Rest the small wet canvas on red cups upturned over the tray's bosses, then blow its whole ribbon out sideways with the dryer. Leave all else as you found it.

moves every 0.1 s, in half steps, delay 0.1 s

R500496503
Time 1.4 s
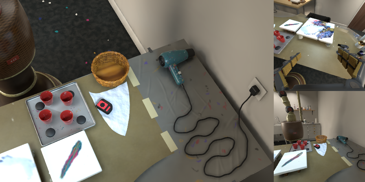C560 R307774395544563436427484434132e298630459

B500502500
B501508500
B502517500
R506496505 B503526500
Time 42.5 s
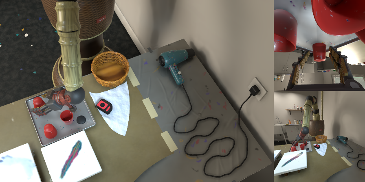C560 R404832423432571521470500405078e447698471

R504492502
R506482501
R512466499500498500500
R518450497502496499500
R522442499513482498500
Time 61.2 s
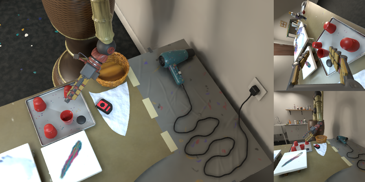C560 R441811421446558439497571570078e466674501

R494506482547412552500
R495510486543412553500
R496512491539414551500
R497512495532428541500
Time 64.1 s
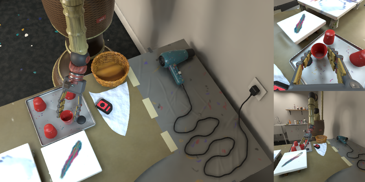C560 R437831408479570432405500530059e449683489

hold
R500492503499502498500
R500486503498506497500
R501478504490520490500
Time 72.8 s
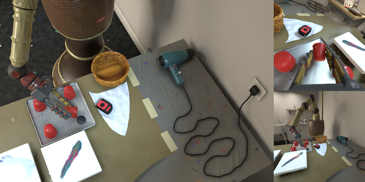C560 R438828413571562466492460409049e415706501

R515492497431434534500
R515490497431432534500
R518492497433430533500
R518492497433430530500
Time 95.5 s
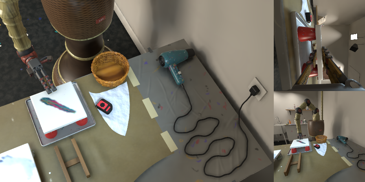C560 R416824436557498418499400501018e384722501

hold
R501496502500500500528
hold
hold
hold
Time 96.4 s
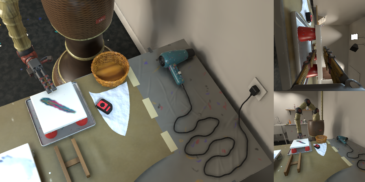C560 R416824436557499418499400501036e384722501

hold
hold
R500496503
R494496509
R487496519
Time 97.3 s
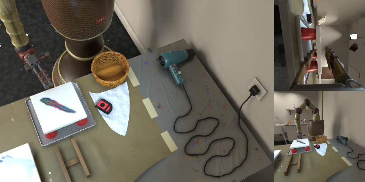C560 R412824443557499418499400501046e379721506

R484456526
R495440513503500500500
R513436501513504505500
R536440492525510511500
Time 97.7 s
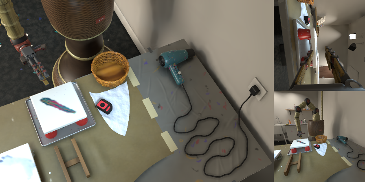C560 R408816448557500418499400500046e375712511

R565450481534512517500
R587462474542512524500
R601474470540510525500
R607478468533508523500
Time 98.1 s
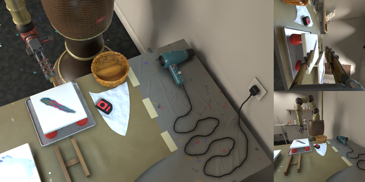C560 R420806444547528416511404475046e392683507

R609482464526504519500
R609484464519502516500
R610486468514504512500
R612486471511504509500
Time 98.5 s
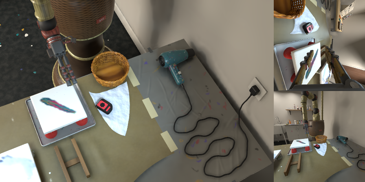C560 R444803436538551423524414454046e422664502

R615486475511506505500
R615488479510508500500
R617490485508510497500
R617490488507512495500
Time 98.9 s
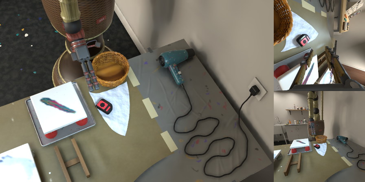C560 R469801430531560426525420445046e446658503

R617492495509514491500
R617494502509516489500
R616494511510518486500
R616496518511518485500
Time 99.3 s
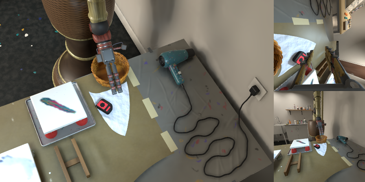C560 R494800428526563427514423438046e466656506

R615496526512520482500
R610496534513524481500
R606500545515526480500
R604500553515526477500
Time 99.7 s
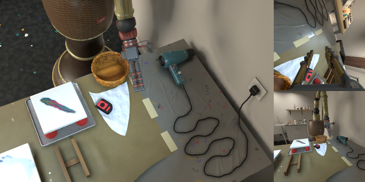C560 R516801432523566428497427432046e483656512

R600502561517528476500
R593502569517530476500
R590504574519532474500
R583506578520534476500
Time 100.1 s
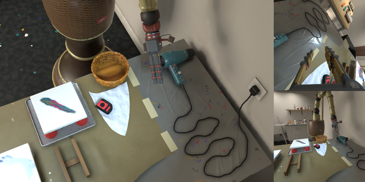C560 R542802446518571432466440428046e497656521

R576508583521538475500
R574510587523544471500
R571512582525550470500
R565516574525552470500
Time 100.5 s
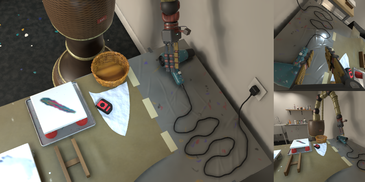C560 R560804464513578439435460435046e509656530

R548514554521546475500
R529510533517532483500
R513502515510518490500
hold
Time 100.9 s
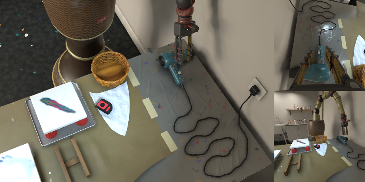C560 R572807476509585447412482457046e517658535

hold
hold
hold
hold
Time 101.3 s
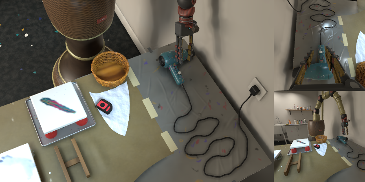C560 R572808477508585448410484459046e517658535

R494498499
R493498497
hold
hold
R497498500499500498517
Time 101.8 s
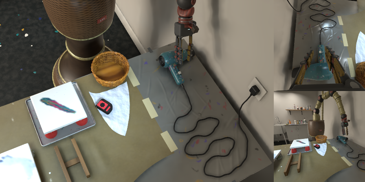C560 R572808476508585448410484459046e517658535

R503506498
R509516496496498498500
R519530492495496496500
R523538491492496496500
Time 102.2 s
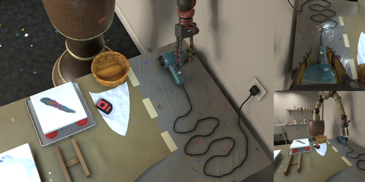C560 R574811475510584447411484458055e518661535

R525540490492496496500
R523542494494496495500
R514536495495498496500
R502532499496498498500
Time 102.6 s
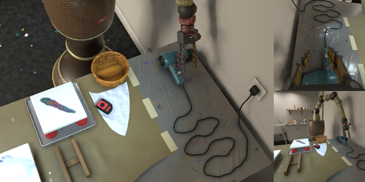C560 R579821473513581443411484457063e522671534

R495520503
R493512507
R489504515
R484502526
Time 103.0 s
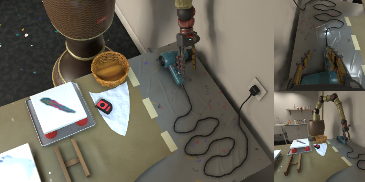C560 R579824474514580442411484457063e524676534

R482500530
R484500529
R486500525
R487500519
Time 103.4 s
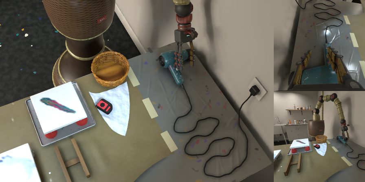C560 R577823479514580441412483456064e523675537

R493490510
R497480502
R489476488504502499500
R473480480508502501500
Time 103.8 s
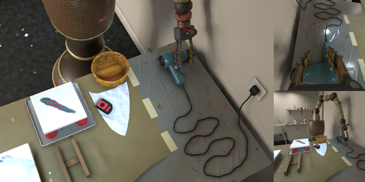C560 R576821481514580442412484456063e522672539

R459496473510502503500
R455508471511502505500
R465524478
R481534484504500502500
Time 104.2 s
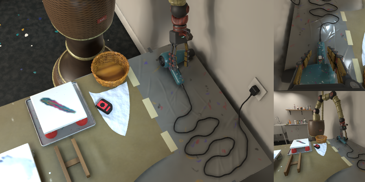C560 R568822475511585448411484457063e519669533

R489542491
R491538491
R491532494
R493522497
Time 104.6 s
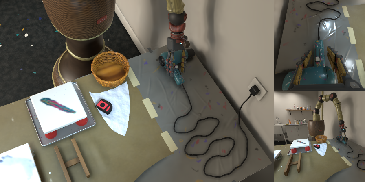C560 R566831473510585449411484456063e520676529

R496510498
hold
hold
hold
R498496501
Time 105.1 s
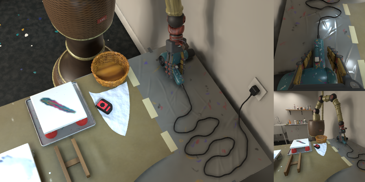C560 R566833472510585449411484456063e520679528

R498496501500500500460
R497496500500500500460
R497496500499500498460
hold
R497496502500500500500
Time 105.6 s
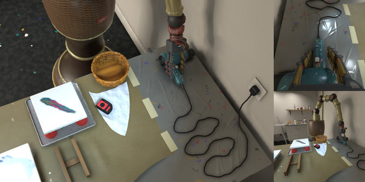C560 R566833472510585449411484456063e520679528

R496498501500500500460
R497498500500500500460
R497496500500500500460
R497496500500500500490
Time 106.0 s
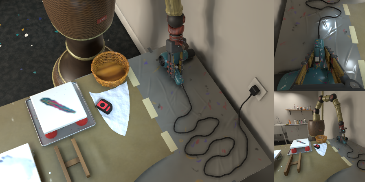C560 R566834472510585449411484456040e520679528

R497496500500500500490
R497494500500500500490
R497488500
R497478500
